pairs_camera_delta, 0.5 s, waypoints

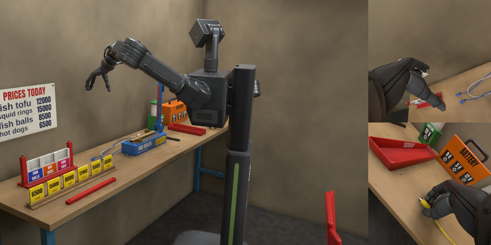R 194 31 2275, -5 98 21, -96 -11 27, 18, tips 13 24 105, 20 55 105, 5 55 105, -9 34 55, -18 33 50. L -401 -159 1589, -4 97 26, 97 10 -23, 81, tips 13 10 103, 18 -89 104, 3 -90 105, -11 -90 102, -24 -88 86. Base. Camera 627, 4 -97 -26

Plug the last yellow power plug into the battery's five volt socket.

R: position x=+0 y=+2 z=+0 rotation rx=+0.0 ry=+0.1 rz=+0.0 grip=-10 thumb thumb_x=+0 thumb_y=+4 thumb_z=+0 index index_x=+0 index_y=-5 index_z=+0 middle middle_x=+0 middle_y=-5 middle_z=+0 ring ring_x=+0 ring_y=+0 ring_z=+0 little little_x=+0 little_y=+0 little_z=+0 | L: position x=+0 y=+0 z=+0 rotation rx=+0.1 ry=+0.0 rz=+0.0 | base forward=+0 left=+0 turn_left=+0.0
